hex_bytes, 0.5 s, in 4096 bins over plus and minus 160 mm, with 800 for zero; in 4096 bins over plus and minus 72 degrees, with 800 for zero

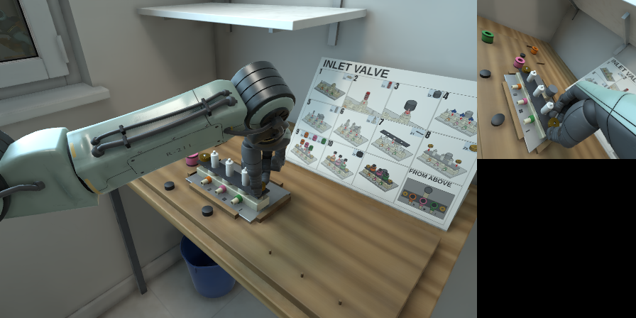R 35 356 498, 1 100 2, 20 -2 98, 19, tips 20 36 149, 31 74 151, 8 74 150, -13 48 79. Base. Camera 448, -1 52 86, 100 2 0

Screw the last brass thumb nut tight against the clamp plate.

7FD8008048057FCA53FAE80B8617E57F87CB7E57F77D57ED8008017BC800800800
